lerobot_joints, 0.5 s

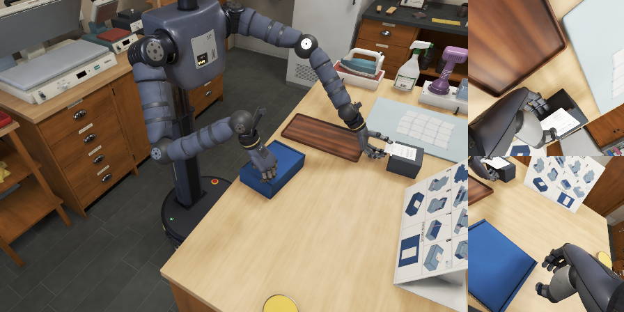R joints 28 23 -22 108 33 -99 28, 516 -168 1032, -25 12 -96, 96 12 -24, 32, tips 15 23 125, 21 70 125, 4 70 125, -12 70 122, -27 72 109. L joints 79 18 -140 41 55 -18 -90, 798 322 955, 98 18 -11, 10 2 99, 37, tips 15 -21 124, 21 -73 125, 4 -73 125, -13 -74 122, -28 -76 109. Torso joints 846. Base. Camera 931 -814 1799, -47 57 -68, 78 63 -1
{"right_j1.pos": 28.4, "right_j2.pos": 23.5, "right_j3.pos": -21.6, "right_j4.pos": 107.9, "right_j5.pos": 33.2, "right_j6.pos": -99.0, "right_j7.pos": 27.6, "right_grip.pos": 33, "right_thumb_x.pos": 15.2, "right_thumb_y.pos": 23.3, "right_thumb_z.pos": 124.6, "right_index_x.pos": 20.9, "right_index_y.pos": 69.8, "right_index_z.pos": 125.2, "right_middle_x.pos": 4.2, "right_middle_y.pos": 70.0, "right_middle_z.pos": 125.3, "right_ring_x.pos": -12.3, "right_ring_y.pos": 70.4, "right_ring_z.pos": 121.9, "right_little_x.pos": -27.3, "right_little_y.pos": 72.5, "right_little_z.pos": 109.1, "left_j1.pos": 79.3, "left_j2.pos": 17.8, "left_j3.pos": -139.8, "left_j4.pos": 40.9, "left_j5.pos": 55.2, "left_j6.pos": -17.7, "left_j7.pos": -90.3, "left_grip.pos": 39, "left_thumb_x.pos": 15.3, "left_thumb_y.pos": -20.8, "left_thumb_z.pos": 124.1, "left_index_x.pos": 21.1, "left_index_y.pos": -73.1, "left_index_z.pos": 125.2, "left_middle_x.pos": 4.1, "left_middle_y.pos": -73.0, "left_middle_z.pos": 125.4, "left_ring_x.pos": -12.7, "left_ring_y.pos": -74.0, "left_ring_z.pos": 122.0, "left_little_x.pos": -27.9, "left_little_y.pos": -75.9, "left_little_z.pos": 109.0, "t1.pos": 845.6, "forward.pos": 0.0, "left.pos": 0.0, "turn_left.pos": 0.0}

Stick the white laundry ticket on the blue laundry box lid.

{"right_j1.pos": 28.4, "right_j2.pos": 23.5, "right_j3.pos": -21.6, "right_j4.pos": 107.8, "right_j5.pos": 33.2, "right_j6.pos": -98.9, "right_j7.pos": 27.6, "right_grip.pos": 32, "right_thumb_x.pos": 15.4, "right_thumb_y.pos": 23.4, "right_thumb_z.pos": 124.7, "right_index_x.pos": 20.9, "right_index_y.pos": 69.3, "right_index_z.pos": 125.3, "right_middle_x.pos": 4.2, "right_middle_y.pos": 70.1, "right_middle_z.pos": 125.2, "right_ring_x.pos": -13.0, "right_ring_y.pos": 71.1, "right_ring_z.pos": 121.9, "right_little_x.pos": -27.3, "right_little_y.pos": 72.3, "right_little_z.pos": 109.1, "left_j1.pos": 79.5, "left_j2.pos": 18.0, "left_j3.pos": -139.7, "left_j4.pos": 41.3, "left_j5.pos": 54.8, "left_j6.pos": -17.8, "left_j7.pos": -89.9, "left_grip.pos": 39, "left_thumb_x.pos": 14.8, "left_thumb_y.pos": -20.5, "left_thumb_z.pos": 124.3, "left_index_x.pos": 21.0, "left_index_y.pos": -72.5, "left_index_z.pos": 125.3, "left_middle_x.pos": 4.0, "left_middle_y.pos": -72.1, "left_middle_z.pos": 124.8, "left_ring_x.pos": -12.7, "left_ring_y.pos": -73.8, "left_ring_z.pos": 121.9, "left_little_x.pos": -27.3, "left_little_y.pos": -75.9, "left_little_z.pos": 108.9, "t1.pos": 845.6, "forward.pos": 0.0, "left.pos": 0.0, "turn_left.pos": 0.0}
